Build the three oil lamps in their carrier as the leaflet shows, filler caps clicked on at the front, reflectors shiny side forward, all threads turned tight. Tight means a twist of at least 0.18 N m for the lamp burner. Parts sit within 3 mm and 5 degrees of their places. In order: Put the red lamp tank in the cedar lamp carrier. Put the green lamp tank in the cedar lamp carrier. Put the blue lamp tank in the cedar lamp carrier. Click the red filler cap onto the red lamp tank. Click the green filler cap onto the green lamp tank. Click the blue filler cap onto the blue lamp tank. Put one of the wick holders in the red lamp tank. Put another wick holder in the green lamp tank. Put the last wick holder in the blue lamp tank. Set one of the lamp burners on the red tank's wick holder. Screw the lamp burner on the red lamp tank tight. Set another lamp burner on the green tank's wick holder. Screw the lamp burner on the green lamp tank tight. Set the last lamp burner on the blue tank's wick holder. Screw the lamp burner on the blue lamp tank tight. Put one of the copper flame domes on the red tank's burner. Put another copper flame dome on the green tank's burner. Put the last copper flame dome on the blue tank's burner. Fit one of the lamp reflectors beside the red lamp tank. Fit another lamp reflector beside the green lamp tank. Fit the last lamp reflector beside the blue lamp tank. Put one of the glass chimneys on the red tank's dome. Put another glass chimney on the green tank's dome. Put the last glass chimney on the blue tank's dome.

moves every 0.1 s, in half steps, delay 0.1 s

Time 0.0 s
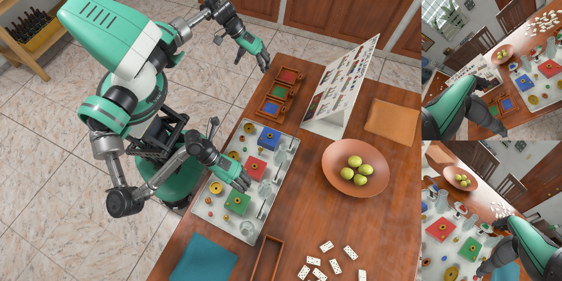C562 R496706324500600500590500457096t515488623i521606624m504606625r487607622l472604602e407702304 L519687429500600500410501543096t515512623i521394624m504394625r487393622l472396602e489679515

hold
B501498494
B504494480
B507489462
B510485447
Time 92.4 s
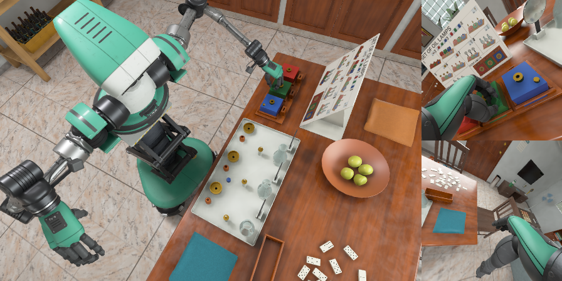C562 R404663274500600500552500415096t515488623i521606624m504606625r487607622l472604602e337680299 L552752456508600496410509543008t514466624i525440626m506446624r490457556l478458551e465677518

Lt504486496i497511497m500501500
Lt504485495i497512496m500502499
Lt504483494i497514495m500504498
Lt504486496i497512496m500502499
Li497512495
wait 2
L497502499
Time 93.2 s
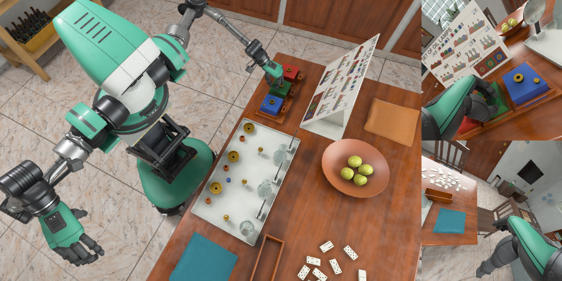C562 R404663274500600500552500415096t515488623i521606624m504606625r487607622l472604602e337680299 L552752456508600496410509544009t515466624i524439626m506445625r490457556l478458551e465677518

L497506499
hold
Lt504484495
Lt504482493i497513495m500503499
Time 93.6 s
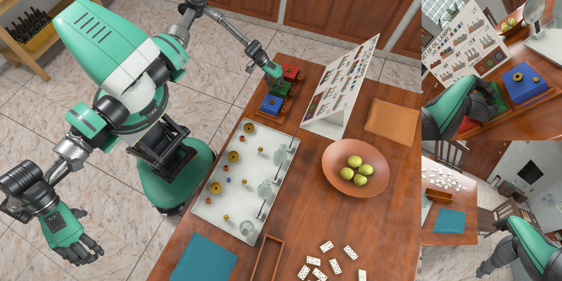C562 R404663274500600500552500415096t515488623i521606624m504606625r487607622l472604602e337680299 L552753456508600496410509543009t514466624i524440626m506445625r490457556l478458551e465677518

Lt504480493i497514495m500504499
Lt503484495i498511497m500503499
Lt501495499i500504499m500501500
L502498499t500501500i500499500m500499500
L502496499t500501500m500498500
L501492497t501501500i500498500m500497500
L497478495t501502500i500497500m500497500
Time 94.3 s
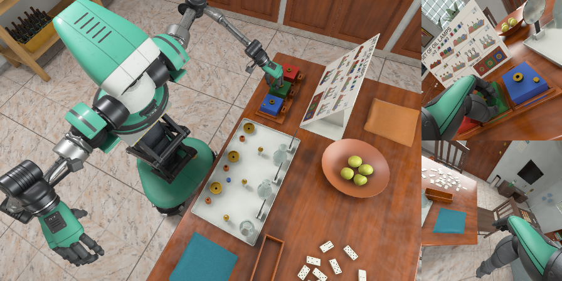C562 R404663274500600500552500415096t515488623i521606624m504606625r487607622l472604602e337680299 L552752456508600496410509544012t514469625i524438626m506444625r490457556l478458551e465677518

L493468488500502500500t501505500i500494500m500492500r500501501l500501501
L480468461500504500500t501510500i500490500m500486500r500501502l500500503
L466476431500506500500t500510499i500490499m500485500r500502506l500501504e506510501
L455488410500508500500r500501504l501502506e520516494
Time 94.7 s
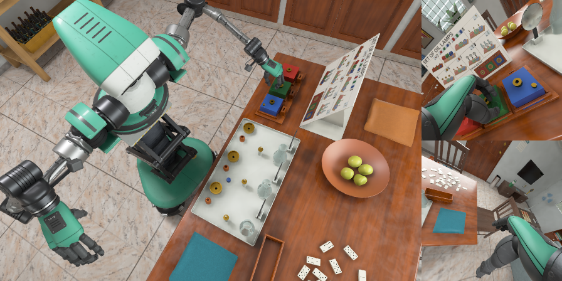C562 R404663274500600500552500415096t515488623i521606624m504606625r487607622l472604602e337680299 L550747452508600496411509545025t515474625i524432626m506435625r490458557l478459552e464676519

L450498401500508500500t500503500i500497500m500496500r500501507e533518489
L448506398501508502500r500501505l500500502e544518484
L449506395500510500500r500501503l500500502e553520479
L449508395500510500500r500500501e562524471
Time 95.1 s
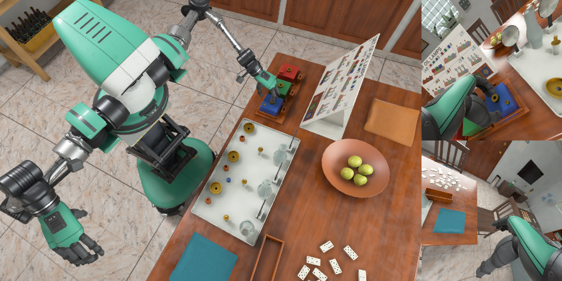C562 R404663274500600500552500415096t515488623i521606624m504606625r487607622l472604602e337680299 L540746433507600496414508549040t515481624i524425625m506426625r490460564l478460558e470680517

L449506395500510500500r500500501
L448508398501510502500
L448508398501510502500l501501501
L448506398500508500500
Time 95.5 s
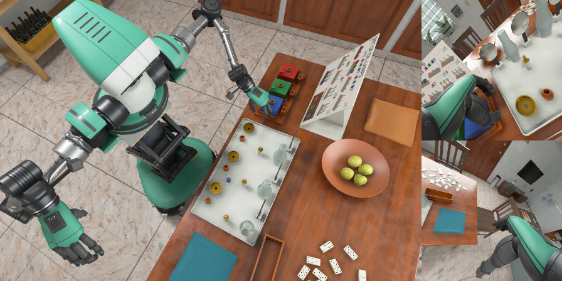C562 R404663274500600500552500415096t515488623i521606624m504606625r487607622l472604602e337680299 L529748412507600496417508555040t515481625i524425625m506426625r490460566l478460559e483685509

L447506396500508500500
L447506396500510500500
L450508397500510500500
L448508398500510500500e559530399
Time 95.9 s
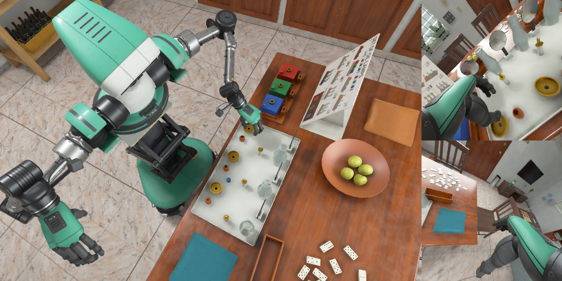C562 R404663274500600500552500415096t515488623i521606624m504606625r487607622l472604602e337680299 L517750389506600496421507561040t515481625i524425625m506426625r490460566l479461560e501694489

L448506398500508500500
L447504396500510500500
L447506396498510501500
L448508398500510500500e520524386
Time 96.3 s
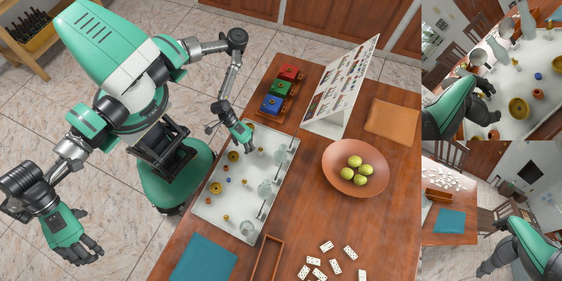C562 R404663274500600500552500415096t515488623i521606624m504606625r487607622l472604602e337680299 L507751371506600496425507566040t515481625i524425625m506426625r490460566l479461560e509699471

L449510400500508500500e512520387
L451518403500508500500e501520393
L456526414500508500500e494524407
L469534444e492522441
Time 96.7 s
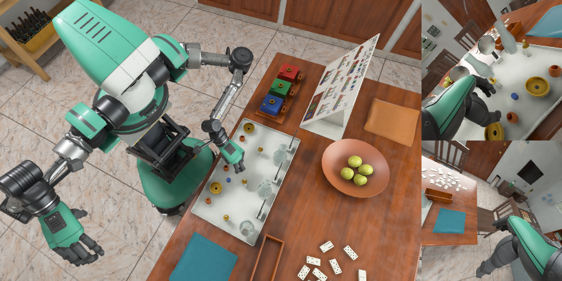C562 R404663274500600500552500415096t515488623i521606624m504606625r487607622l472604602e337680299 L496753350505600496429506570040t515481625i524425625m506426625r490460566l479461560e511704448

L486536474497502499500
L497524495
hold
hold
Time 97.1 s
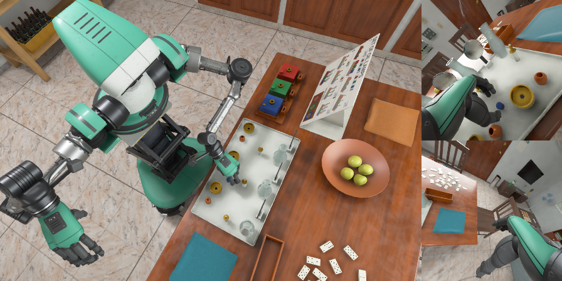C562 R404663274500600500552500415096t515488623i521606624m504606625r487607622l472604602e337680299 L492760342505600495431507572040t515481625i524425625m506426625r490460566l479461560e509708440

L500500500
hold
hold
hold
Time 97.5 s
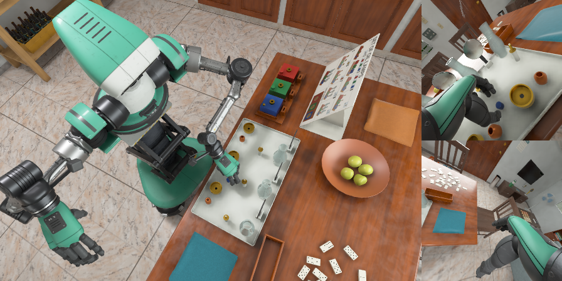C562 R404663274500600500552500415096t515488623i521606624m504606625r487607622l472604602e337680299 L492760342505600495431507572040t515481625i524425625m506426625r490460566l479461560e509708440

L500510500t500494500i500506500m500504500
L500522500
L500530500i499506500m500504500
L500528500t500495500i499506500m500504500
L500520500t500495500i500506500m500504500
